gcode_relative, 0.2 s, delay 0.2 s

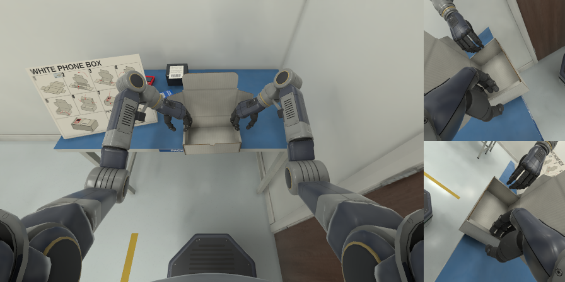R 562 -129 892, 0 1 -100, -1 100 1, 26, tips 15 27 124, 21 68 126, 4 67 125, -13 68 122, -28 70 109. L 545 131 904, 0 0 -100, -8 100 0, 31, tips 15 -26 124, 21 -69 126, 3 -76 129, -13 -68 122, -28 -70 109. Base. Head 0 55. Camera 107 0 1444, 57 0 -82, 0 -100 0

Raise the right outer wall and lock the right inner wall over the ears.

T1 G91 G1 X-0.4 Y0.2 Z-8.7 A0.0 B0.0 C0.0 S26.1
T2 G91 G1 X-0.3 Y0.4 Z0.1 A0.0 B0.0 C0.0 S25.9
